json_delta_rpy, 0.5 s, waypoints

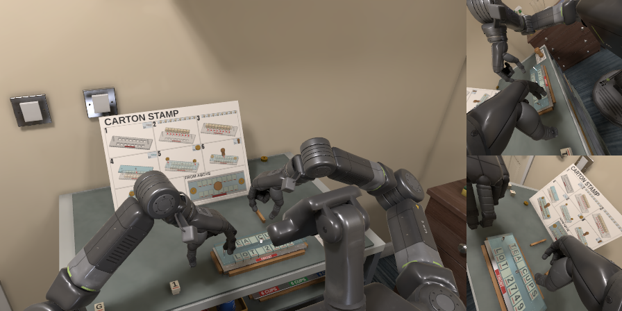R 481 -38 115, 1 3 -100, 82 57 3, 20, tips 15 22 124, 15 71 125, 7 44 74, -10 40 66, -22 39 60. L 388 138 114, 0 0 -100, -15 99 0, 73, tips 15 -3 124, 23 -91 126, 6 -90 125, -10 -40 66, -21 -40 59. Base. Camera -158 330 723, 78 -34 -52, -38 -93 4

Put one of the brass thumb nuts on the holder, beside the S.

{"right": {"position": {"x": 122.3, "y": -64.8, "z": -14.7}, "rotation": {"roll": 7.7, "pitch": 5.1, "yaw": -29.9}, "thumb": {"thumb_x": 0.1, "thumb_y": -0.4, "thumb_z": 0.0}, "index": {"index_x": 0.0, "index_y": 0.2, "index_z": 0.0}, "middle": {"middle_x": -0.1, "middle_y": -0.6, "middle_z": -0.3}, "ring": {"ring_x": -0.1, "ring_y": -0.3, "ring_z": -0.2}, "little": {"little_x": 0.4, "little_y": 0.5, "little_z": -0.3}}, "left": {"position": {"x": 114.0, "y": 60.3, "z": -21.9}, "rotation": {"roll": 0.0, "pitch": -0.4, "yaw": 15.9}, "grip": 0.39, "thumb": {"thumb_x": 0.0, "thumb_y": -17.9, "thumb_z": 0.1}, "index": {"index_x": 0.0, "index_y": 18.0, "index_z": 0.0}, "middle": {"middle_x": 0.0, "middle_y": 16.3, "middle_z": 0.0}, "little": {"little_x": 0.2, "little_y": 0.0, "little_z": 0.1}}}
